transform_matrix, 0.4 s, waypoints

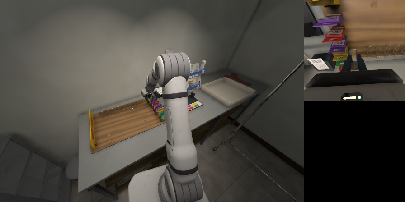R 675 -1 153, 36 8 -93, -23 97 -1, 19. Base. Head -14 41. Camera 5 129 715, 73 -18 -66, -24 -97 0
matrix: -0.906 -0.229 0.357 0.675 -0.216 0.973 0.075 -0.001 -0.365 -0.009 -0.931 0.153; gripper: 0.019
base: 0.000 0.000 0.000
head: -0.247 0.721

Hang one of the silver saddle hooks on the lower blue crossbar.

matrix: -0.915 -0.258 0.310 0.582 -0.240 0.966 0.098 -0.116 -0.325 0.015 -0.946 0.200; gripper: 0.000
head: -0.248 0.721
